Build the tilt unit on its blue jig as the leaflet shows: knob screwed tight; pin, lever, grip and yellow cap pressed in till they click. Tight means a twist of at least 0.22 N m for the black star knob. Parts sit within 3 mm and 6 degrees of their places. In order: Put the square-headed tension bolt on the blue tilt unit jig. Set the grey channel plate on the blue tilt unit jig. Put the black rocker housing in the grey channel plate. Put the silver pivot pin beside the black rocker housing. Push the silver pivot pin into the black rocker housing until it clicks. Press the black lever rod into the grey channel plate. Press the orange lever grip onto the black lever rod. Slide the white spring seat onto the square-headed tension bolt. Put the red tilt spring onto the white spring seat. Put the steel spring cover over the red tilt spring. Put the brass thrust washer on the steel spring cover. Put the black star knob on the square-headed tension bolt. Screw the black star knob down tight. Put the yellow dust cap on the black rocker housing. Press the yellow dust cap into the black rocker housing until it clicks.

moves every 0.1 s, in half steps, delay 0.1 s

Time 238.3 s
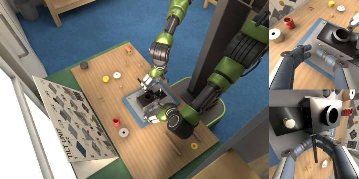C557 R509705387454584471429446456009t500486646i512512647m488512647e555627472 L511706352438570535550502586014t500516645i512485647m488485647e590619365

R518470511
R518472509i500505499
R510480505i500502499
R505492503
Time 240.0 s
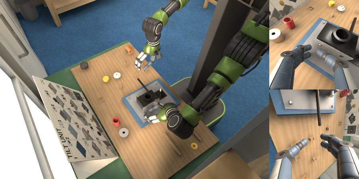C557 R503699420455581463430442458033t500474646i512525646m488524647e571628497 L511706352438570535550502586014t500516645i512485647m488485647e590619365

R462502625509504503500
R462502625511504503500
R462504625513504500500
R461508623514504498500
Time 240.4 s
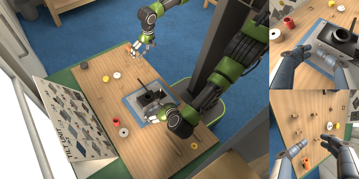C557 R496699442454582466430443457033t500474646i512525646m488524647e581626499 L511706352438570535550502586014t500516645i512485647m488485647e590619365

R459512618515502493500
R461516604515502489500
R467520575512500486500
R474522546508500487500
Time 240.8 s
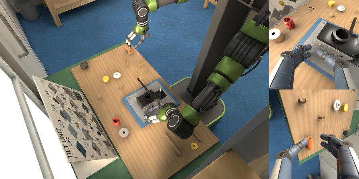C557 R490701463456586473428448454033t500474646i512525646m488524647e582626492 L511706352438570535550502586014t500516645i512485647m488484647e590619365

R483516520505500490500
hold
hold
hold
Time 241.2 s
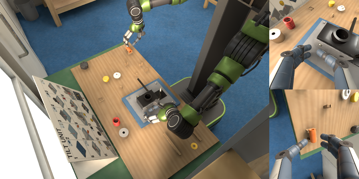C557 R487704469462589475425455452033t500474646i512525646m488524647e577627489 L511706352438570534550502587014t500516645i512485647m488485647e590619365

Lm500485505
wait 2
R496510493498500501500
R493522490
R490532488
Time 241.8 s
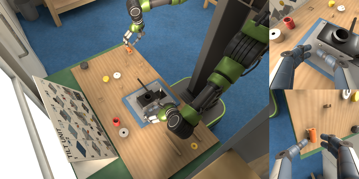C557 R486704469462589476425455452033t500474646i512525646m488524647e577628489 L511706352438570535550502587014t500516645i512485647m488485647e590619365

R489534491
R491530492
R492522494
hold
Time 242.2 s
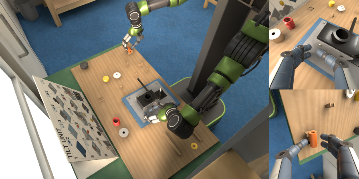C557 R485710467462589475425454452033t500474646i512525646m488524647e574628489 L511706352438570534550502587014t500516645i512485647m488485647e590619365

hold
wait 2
Rt500506500i500495500m500495500
R499502498500502500500
Rt500506500m500495500
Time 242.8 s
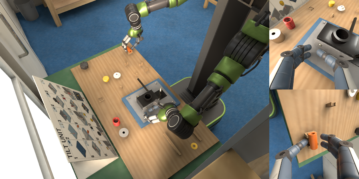C557 R484711467462589475425454452031t500475646i512524646m488523647e573628489 L511706352438570534550502587014t500516645i512485647m488485647e590619365

Rt500506500i500495500m500495500 Lm500485505
R499500498t500501499i500495500m500495500
Rt500500499i500495500m500495500
Ri500495500m500498500
